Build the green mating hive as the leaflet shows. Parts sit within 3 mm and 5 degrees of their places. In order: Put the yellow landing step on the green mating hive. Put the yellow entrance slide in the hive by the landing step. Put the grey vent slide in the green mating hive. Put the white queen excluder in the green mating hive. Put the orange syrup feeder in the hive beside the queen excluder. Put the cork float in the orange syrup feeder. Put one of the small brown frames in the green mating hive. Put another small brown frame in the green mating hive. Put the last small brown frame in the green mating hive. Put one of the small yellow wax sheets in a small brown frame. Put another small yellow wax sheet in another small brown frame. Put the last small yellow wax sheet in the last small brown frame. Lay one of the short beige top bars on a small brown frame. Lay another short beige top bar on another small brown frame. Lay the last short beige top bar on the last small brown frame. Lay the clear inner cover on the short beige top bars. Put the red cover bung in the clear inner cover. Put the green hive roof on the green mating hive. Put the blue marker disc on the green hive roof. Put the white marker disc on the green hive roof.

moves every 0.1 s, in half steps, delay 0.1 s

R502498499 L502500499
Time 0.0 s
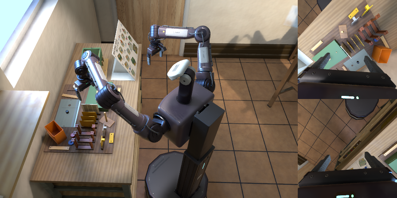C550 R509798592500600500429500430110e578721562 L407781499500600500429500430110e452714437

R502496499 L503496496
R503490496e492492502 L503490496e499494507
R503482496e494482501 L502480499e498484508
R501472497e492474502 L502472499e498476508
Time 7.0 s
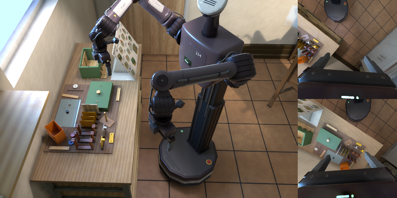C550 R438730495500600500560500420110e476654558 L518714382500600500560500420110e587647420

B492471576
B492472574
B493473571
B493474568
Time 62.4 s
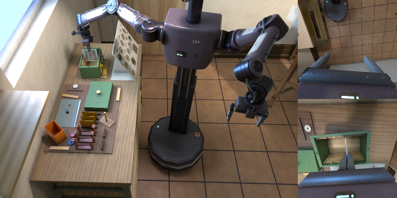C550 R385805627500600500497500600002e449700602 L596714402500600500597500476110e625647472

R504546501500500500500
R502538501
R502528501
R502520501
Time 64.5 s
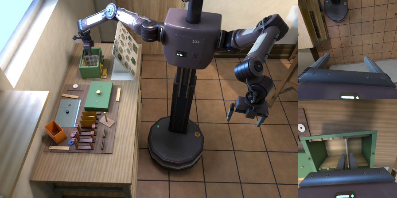C550 R385812627500600500496500600013e447705600 L596714402500600500597500476110e625647472

R502478501
hold
hold
R502498501
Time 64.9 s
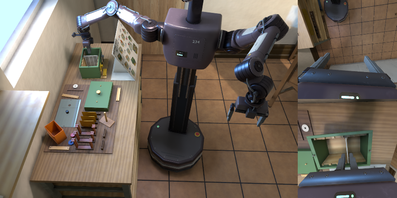C550 R385807627500600500496500600013e448702601 L597714402500600500597500476110e625647472

hold
hold
B506500498
B515501494
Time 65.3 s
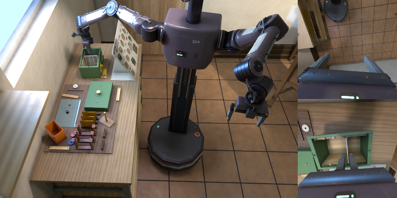C550 R385807627500600500496500600013e448702601 L596714402500600500597500476110e625647472

B526501489
B536501485
B544501482
B548502480
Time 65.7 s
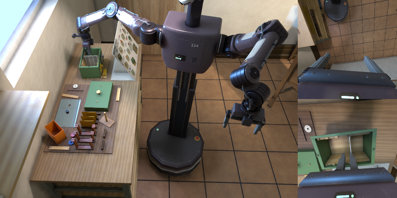C550 R385807620500600500501500600013e447702591 L587713387500600500596500472110e618647454

B550502479
B550501479
B547501480
B542501482
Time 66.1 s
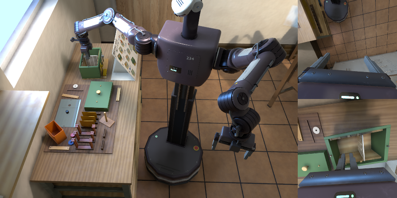C550 R385807609500600500507500600013e445702577 L571714363500600501594500466110e607647430

B535501485
B526501489
B516501493
hold
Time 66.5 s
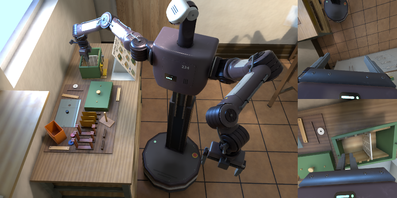C550 R384807603500600500511500599013e444702569 L561714350500600501593500462110e601647416

hold
hold
hold
hold
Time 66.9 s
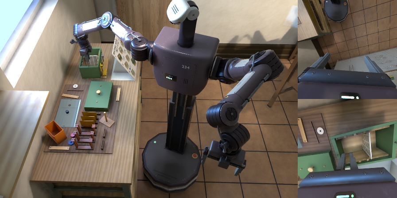C550 R385807605500600500511500599013e444702569 L563713353500600500593500462110e601647416

hold
hold
hold
hold
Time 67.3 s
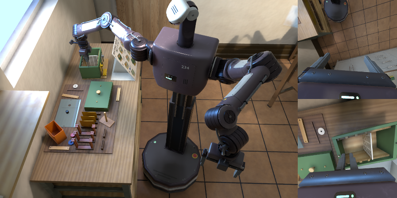C550 R384807603500600500511500599013e444702569 L562714350500600500593500462110e600647416

hold
R497496479500506500503
R490494454500514500505
R487494443500520500500
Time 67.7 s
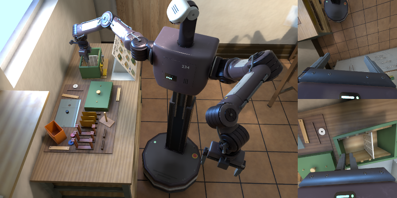C550 R384807600500600500514500599013e444702569 L562714352500600500593500462110e601647416

R489496444500524500505
R489500442500530500500 L504500501
R488502439500534500504
R486502433500536500500
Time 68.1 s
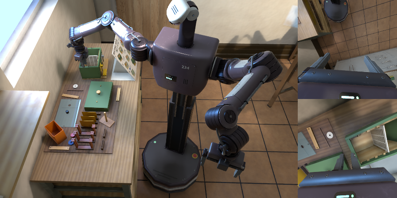C550 R380807586500600500537500593026e445702570 L562714351500600500593500462110e601647416

R484502424500538500503
R483502418498538500500e490524491
R483502418500536500504
R483502420500536502500
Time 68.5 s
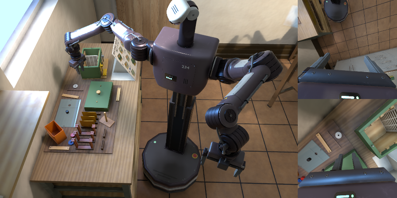C550 R376808568500600500562500579033e443706568 L562714351500600500593500462110e601647416

R482502422500538500503
R482500422500538500500
R484500420500538500504
R484502420500538500500
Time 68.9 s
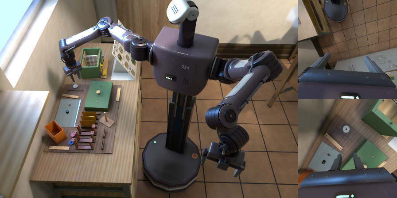C550 R372808553500600500579500561040e439708565 L562714351500600500593500462110e601647416

R483502420498536500504
R483502420498536500500
R482502422500538500503e459496455
R482500422500538502500e461488456
